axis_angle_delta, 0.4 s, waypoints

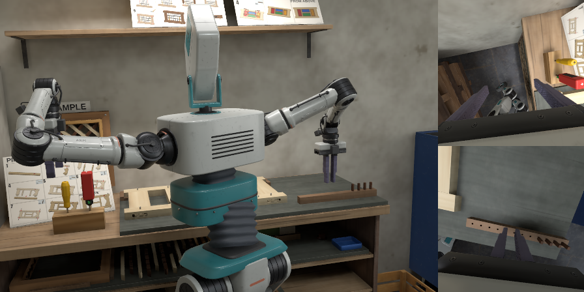R 79 -659 105, 0 1 -100, -36 -93 -1, 21. L 330 419 306, 0 0 -100, 88 -47 0, 128. Base. Camera -1072 835 620, 78 -60 -19, -62 -79 -4

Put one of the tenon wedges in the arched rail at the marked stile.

right position: -5.9 -8.4 -0.4; rotation: -0.07 0.05 -1.00 4.3
left position: 0.0 0.0 0.0; rotation: 1.00 -0.03 -0.01 0.1
base: 0.0 0.0 0.0
